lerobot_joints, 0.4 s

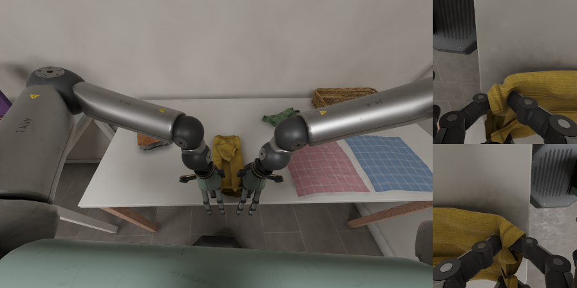R joints 107 34 -122 135 -51 -6 1, 354 -85 56, 0 23 -97, -100 -5 -1, 1, tips 0 -11 144, 23 85 142, 0 8 145, -23 86 141. L joints 94 24 -105 130 -65 -10 16, 349 14 55, 2 -22 -98, 100 5 1, 0, tips 0 11 143, 23 -83 142, 0 -7 145, -23 -83 143. Torso joints 694. Base. Camera 130 3 613, 61 3 -79, 4 -100 0
{"right_j1.pos": 107.1, "right_j2.pos": 34.5, "right_j3.pos": -121.7, "right_j4.pos": 135.1, "right_j5.pos": -51.2, "right_j6.pos": -5.9, "right_j7.pos": 1.3, "right_grip.pos": 1, "right_thumb_x.pos": 0.0, "right_thumb_y.pos": -11.1, "right_thumb_z.pos": 144.0, "right_index_x.pos": 23.0, "right_index_y.pos": 85.0, "right_index_z.pos": 142.1, "right_middle_x.pos": 0.0, "right_middle_y.pos": 7.9, "right_middle_z.pos": 144.8, "right_ring_x.pos": -23.0, "right_ring_y.pos": 86.3, "right_ring_z.pos": 140.9, "left_j1.pos": 94.0, "left_j2.pos": 24.0, "left_j3.pos": -105.0, "left_j4.pos": 130.0, "left_j5.pos": -65.4, "left_j6.pos": -9.9, "left_j7.pos": 16.0, "left_grip.pos": 0, "left_thumb_x.pos": 0.0, "left_thumb_y.pos": 10.7, "left_thumb_z.pos": 143.5, "left_index_x.pos": 23.0, "left_index_y.pos": -82.9, "left_index_z.pos": 142.0, "left_middle_x.pos": 0.0, "left_middle_y.pos": -7.3, "left_middle_z.pos": 144.7, "left_ring_x.pos": -23.0, "left_ring_y.pos": -83.2, "left_ring_z.pos": 142.5, "t1.pos": 694.0, "forward.pos": 0.0, "left.pos": 0.0, "turn_left.pos": 0.0}

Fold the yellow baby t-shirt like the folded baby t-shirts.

{"right_j1.pos": 114.5, "right_j2.pos": 35.7, "right_j3.pos": -117.9, "right_j4.pos": 130.9, "right_j5.pos": -53.9, "right_j6.pos": 8.0, "right_j7.pos": 0.6, "right_grip.pos": 0, "right_thumb_x.pos": 0.0, "right_thumb_y.pos": -2.1, "right_thumb_z.pos": 140.0, "right_index_x.pos": 23.0, "right_index_y.pos": 80.6, "right_index_z.pos": 143.7, "right_middle_x.pos": 0.0, "right_middle_y.pos": -4.3, "right_middle_z.pos": 139.5, "right_ring_x.pos": -23.0, "right_ring_y.pos": 79.3, "right_ring_z.pos": 144.9, "left_j1.pos": 100.9, "left_j2.pos": 26.2, "left_j3.pos": -100.7, "left_j4.pos": 126.3, "left_j5.pos": -67.0, "left_j6.pos": 3.0, "left_j7.pos": 13.2, "left_grip.pos": 0, "left_thumb_x.pos": 0.0, "left_thumb_y.pos": 3.4, "left_thumb_z.pos": 140.6, "left_index_x.pos": 23.0, "left_index_y.pos": -77.6, "left_index_z.pos": 144.8, "left_middle_x.pos": 0.0, "left_middle_y.pos": 4.6, "left_middle_z.pos": 139.8, "left_ring_x.pos": -23.0, "left_ring_y.pos": -78.0, "left_ring_z.pos": 144.5, "t1.pos": 692.6, "forward.pos": 0.1, "left.pos": 0.2, "turn_left.pos": 0.0}
